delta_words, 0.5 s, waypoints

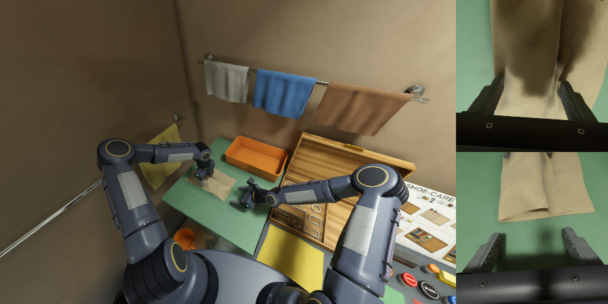R 45 709 392, -67 64 39, 50 0 86, 80. L -118 707 487, 0 100 1, 50 -1 86, 72. Base. Head 15 45. Camera 736, 0 71 70, 100 0 0

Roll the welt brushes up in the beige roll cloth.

R right 1 away 1 tipaway 0 L left 2 up 3 near 3 tipaway 0 open 20 B500500500 E501500
